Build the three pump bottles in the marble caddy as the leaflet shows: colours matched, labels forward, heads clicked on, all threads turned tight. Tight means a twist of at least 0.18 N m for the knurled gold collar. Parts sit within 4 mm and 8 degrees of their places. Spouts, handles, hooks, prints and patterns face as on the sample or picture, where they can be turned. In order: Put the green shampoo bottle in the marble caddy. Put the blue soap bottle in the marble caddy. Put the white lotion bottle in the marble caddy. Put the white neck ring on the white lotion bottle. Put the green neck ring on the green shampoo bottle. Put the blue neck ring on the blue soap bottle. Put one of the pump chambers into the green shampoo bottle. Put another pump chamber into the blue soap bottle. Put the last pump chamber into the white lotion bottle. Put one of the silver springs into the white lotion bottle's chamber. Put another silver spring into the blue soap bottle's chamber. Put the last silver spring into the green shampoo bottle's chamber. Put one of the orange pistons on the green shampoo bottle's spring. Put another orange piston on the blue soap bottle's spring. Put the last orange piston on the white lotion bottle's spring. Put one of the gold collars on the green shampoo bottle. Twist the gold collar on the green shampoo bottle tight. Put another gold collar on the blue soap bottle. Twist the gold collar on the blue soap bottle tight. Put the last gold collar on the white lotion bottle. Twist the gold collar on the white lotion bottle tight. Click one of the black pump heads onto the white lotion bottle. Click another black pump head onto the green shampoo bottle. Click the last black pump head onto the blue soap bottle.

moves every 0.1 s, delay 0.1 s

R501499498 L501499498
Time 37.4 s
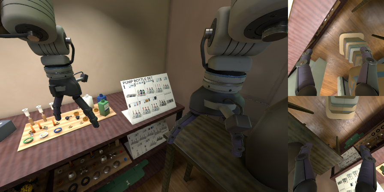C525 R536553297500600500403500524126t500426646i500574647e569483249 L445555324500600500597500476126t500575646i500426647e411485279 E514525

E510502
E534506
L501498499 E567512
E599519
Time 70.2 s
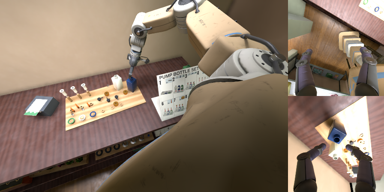C553 R480622389475597504486500401053t500465646i500534647e539530357 L386545231500600500567500574126t500575646i500426647e408477181 E452553

hold
hold
hold
hold
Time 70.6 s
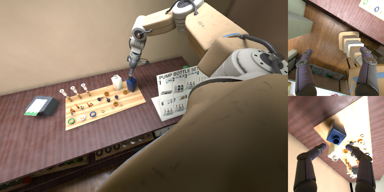C553 R480624389474597503486500401053t500465646i500534647e539531357 L386545231500600500567500574126t500575646i500426647e408477181 E452553

hold
hold
R501498500
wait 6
R500503498t500505500i500495500
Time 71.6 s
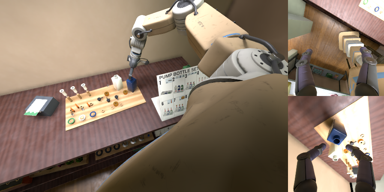C553 R480624389474597504486500401053t500465646i500534647e539531357 L386545231500600500567500574126t500575646i500426647e408477181 E452553

R500508498
R500512499t500505500i500495500
R500513499t500505500i500495500
R500510498t500505500i500495500
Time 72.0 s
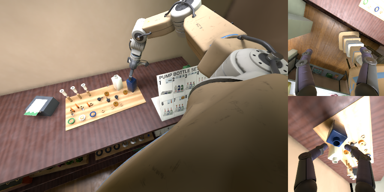C553 R480628389474597503486500401044t500469646i500530647e538533357 L386545231500600500567500574126t500575646i500426647e408477181 E452553

R501507498t500505500i500495500
Rt500505500i500495500
Rt500505500i500495500
Rt500505500i500495500
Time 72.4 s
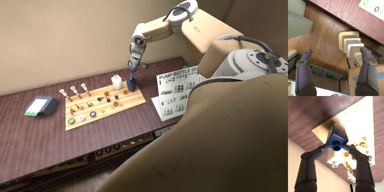C553 R480632389474597503486500401033t500475646i500525647e537536357 L386545231500600500567500574126t500575646i500426647e408477181 E452553

Rt500505500i500495500
Rt500505500i500495500
Rt500505500i500495500
Rt500503499i500495499
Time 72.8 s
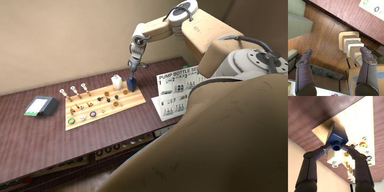C553 R480632389474597504486500401022t500481646i500520647e537535357 L386545231500600500567500574126t500575646i500426647e408477181 E452553

Rt500508496i500487495
Rt500514494i500479491
Rt500515493i500478490
R501497498t500515494i500478491
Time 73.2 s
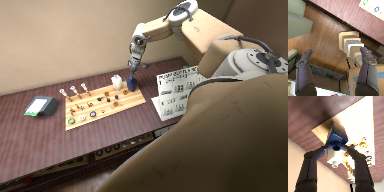C553 R480632389474597504486500401019t500482646i500519646e537535357 L386545231500600500567500574126t500575646i500426647e408477181 E452553

R502490499
R505481500500501500500
R518474503500507500500
R532472507500515500500
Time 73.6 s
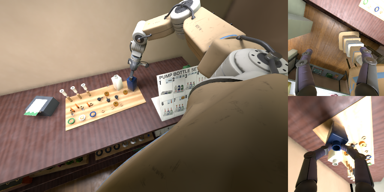C553 R481628389474597504485500401018t500483645i500518646e539533357 L386545231500600500567500574126t500575646i500426647e408477181 E452553

R543476511500528500500
R550483513499540500500e538493497
R552489513499545500500
R553491514500547499500
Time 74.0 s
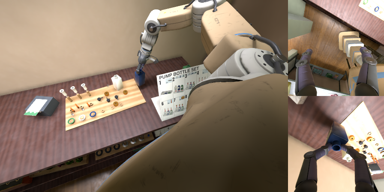C553 R498618394477596513448500415018t500483645i500518646e556528357 L386544231500600500567500574126t500575646i500426647e408477181 E452553

R551493514500546499500
R552494513500546500500
R554495514500547500500
R551495514500546499500e506499498
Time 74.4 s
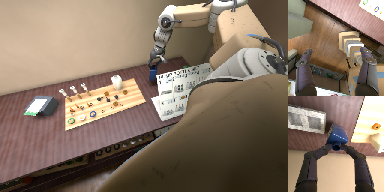C553 R522616401491597524405499469018t500483645i500518646e569530354 L385544231500600500567500574126t500575646i500426647e408477181 E452553

R551495514500547499500e500498500
R552495515500547499500e497499501
R552497515500544499500
R548500514500539499500
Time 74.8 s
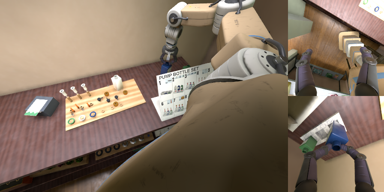C553 R545615408509597524407500538018t500483645i500518646e571530353 L385545231500600500567500574126t500575646i500426647e407477181 E452553

R542505511501529499500
R532509508501517499500
R518511504501507500500
R507510501
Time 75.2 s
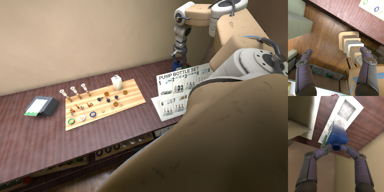C553 R563618413519597517432500574018t500483645i500518646e569533354 L385545231500600500567500574126t500575646i500426647e407477180 E452553

R501505499
hold
hold
hold
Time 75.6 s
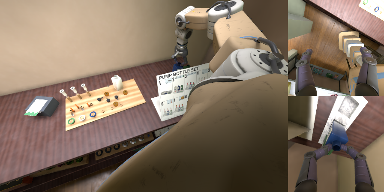C553 R565621414519597517434500575018t500483645i500518646e568534355 L385545231500600500567500574126t500575646i500426647e407477180 E452553

hold
hold
hold
R500498497
hold
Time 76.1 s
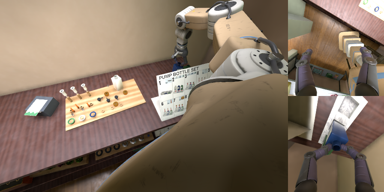C553 R565621414519597517433500575018t500483645i500518646e568534355 L385545231500600500567500574126t500575646i500426647e407477181 E452553

hold
R500497498
hold
hold
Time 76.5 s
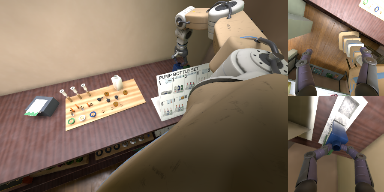C553 R565621414519597518433500575018t500483645i500518646e569534354 L385545231500600500567500574126t500575646i500426647e407477181 E452553

R500498498
hold
hold
R500499498
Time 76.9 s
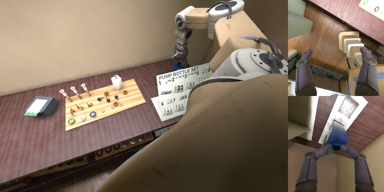C553 R565621414519597517433500575018t500483645i500518646e569534354 L385545231500600500567500574126t500575646i500426647e407477181 E452553

R500501498500501500500
R500503498500502500500
R500503499
R500503498500501500500
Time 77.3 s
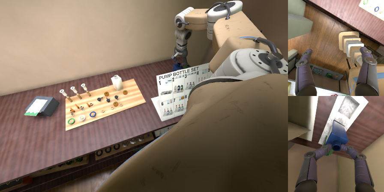C553 R565623414519597517435500576018t500483645i500518646e568535355 L385545231500600500567500574126t500575646i500426647e407477181 E452553

R501503498
R500503498
R500503498
R500503498
